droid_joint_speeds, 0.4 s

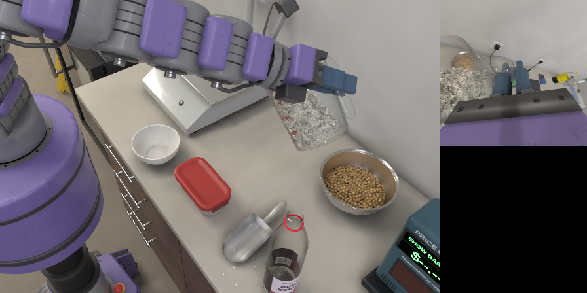R joints 45 5 24 27 -3 -1 81, 445 -510 517, 76 -50 -41, -10 -72 69, 14. Torso joints 302. Camera -46 -759 942, 45 50 -74, 74 -68 -1

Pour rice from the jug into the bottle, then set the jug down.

[-0.28, 0.07, 0.14, -0.02, 0.16, 0.07, 0.10, 1.00, 0.000]
